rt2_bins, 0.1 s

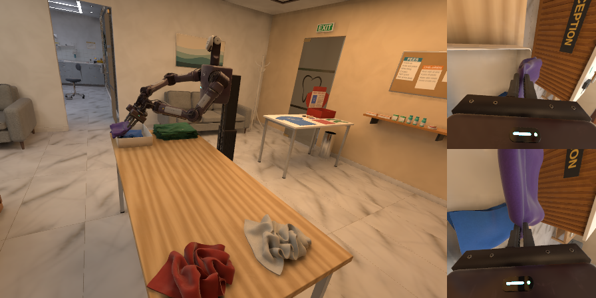R 701 -107 940, 61 11 -79, 77 13 62, 6. L 672 60 942, 61 11 -79, 77 14 62, 9. Base. Camera 580 1674 1423, -35 -86 -36, -94 33 11

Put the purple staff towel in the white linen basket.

0 119 126 121 127 134 128 245 119 126 121 128 134 128 243 128 128 128
